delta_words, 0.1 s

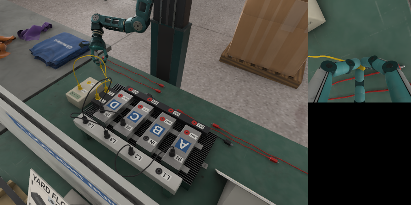R -318 716 966, -4 96 -28, -2 28 96, 8, tips 0 -8 150, 9 5 151, -16 9 152. Base. Camera 769, 2 74 67, 100 -3 0

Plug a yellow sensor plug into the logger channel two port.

R left 23 down 17 near 5 ccw 5 close 8t499500500i488501495m517492490 B500500500
